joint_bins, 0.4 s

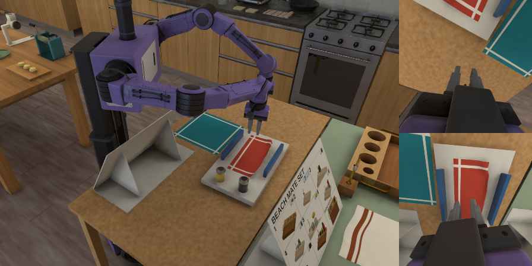R joints 92 18 76 70 -55 -94 -2, 586 -70 935, 0 0 -100, 99 -15 0, 25. L joints 119 -9 5 65 17 -63 -71, 616 145 935, 0 0 -100, -99 14 0, 25. Torso joints 787. Base. Camera 507 -1129 1724, -12 78 -61, 99 15 0

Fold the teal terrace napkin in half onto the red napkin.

127 128 128 127 128 128 125 67 127 128 128 126 128 127 129 69 128 96 125 171
